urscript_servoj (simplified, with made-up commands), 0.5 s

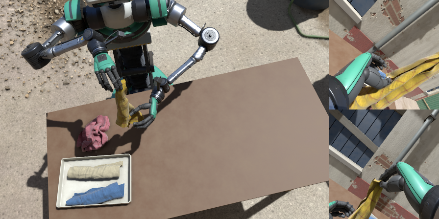R joints 112 36 -69 112 38 -73 64, 563 -10 1283, 69 17 -71, 69 17 71, 0, tips 17 39 125, 25 52 126, 8 50 127, -13 47 122, -27 49 109. L joints 77 50 -82 107 154 21 11, 606 7 1058, 28 -96 0, -96 -28 1, 36, tips 15 -21 125, 21 -72 125, 4 -72 125, -13 -73 121, -28 -75 109. Torso joints 229. Base. Camera 1097 151 2154, -42 0 -91, 15 99 -7
right: servoj([1.9538, 0.6260, -1.2099, 1.9526, 0.6696, -1.2786, 1.1240])
right: rq_move(255)
right: set_thumb([0.017, 0.039, 0.125])
right: set_index([0.025, 0.052, 0.126])
right: set_middle([0.008, 0.050, 0.127])
right: set_ring([-0.013, 0.047, 0.122])
right: set_little([-0.027, 0.049, 0.109])
left: servoj([1.3472, 0.8653, -1.4333, 1.8705, 2.6961, 0.3584, 0.1976])
left: rq_move(159)
left: set_thumb([0.015, -0.021, 0.125])
left: set_index([0.021, -0.072, 0.125])
left: set_middle([0.004, -0.072, 0.125])
left: set_ring([-0.013, -0.073, 0.121])
left: set_little([-0.028, -0.075, 0.109])
set_torso([0.229])
set_base([0.000, 0.000, 0.0000])

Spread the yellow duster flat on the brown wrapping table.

right: servoj([2.0328, 0.4098, -1.3076, 1.8057, 0.5201, -1.6141, 1.2780])
right: set_thumb([0.018, 0.072, 0.110])
right: set_index([0.019, 0.036, 0.118])
right: set_middle([0.005, 0.039, 0.121])
right: set_little([-0.028, 0.049, 0.109])
left: servoj([1.3458, 0.8655, -1.4325, 1.8703, 2.6946, 0.3577, 0.1983])
left: rq_move(160)
left: set_thumb([0.015, -0.022, 0.124])
left: set_index([0.021, -0.073, 0.126])
left: set_ring([-0.013, -0.073, 0.122])
set_base([0.000, 0.000, 0.0001])
